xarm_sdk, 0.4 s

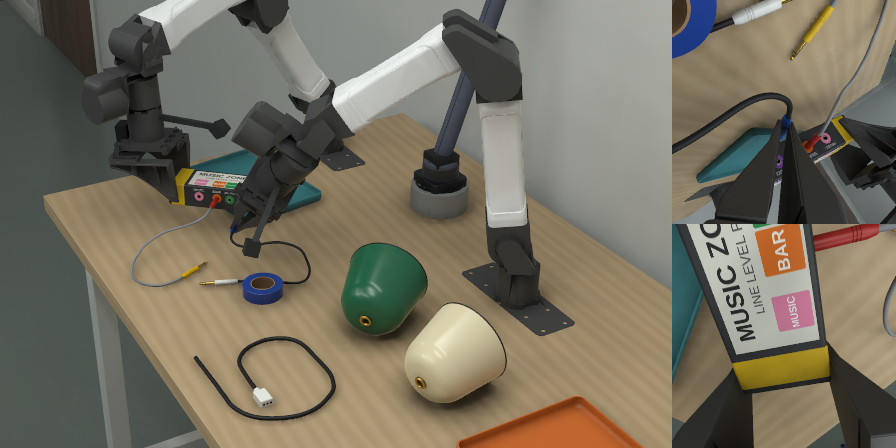R 417 -143 76, -4 5 -100, 65 76 2, 60. L 390 18 76, 14 -68 -72, 65 -48 58, 7. Camera 993 1406 926, -43 -76 -49, -87 49 0
right.set_servo_cartesian([417.5, -143.0, 75.9, 179.0, -3.6, 139.6])
right.set_gripper_position(678)
left.set_servo_cartesian([389.8, 18.2, 76.1, 140.8, 22.3, 36.2])
left.set_gripper_position(75)

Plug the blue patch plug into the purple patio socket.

right.set_gripper_position(562)
left.set_servo_cartesian([388.2, 14.2, 78.3, 139.4, 21.9, 32.9])
left.set_gripper_position(0)
